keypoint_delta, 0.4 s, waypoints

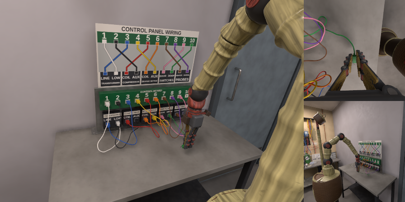R 219 527 712, -2 100 1, 40 1 -92, 13. Base. Camera 612, 3 40 92, 100 -8 0

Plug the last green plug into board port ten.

R568440551517500488491500508 B500500500
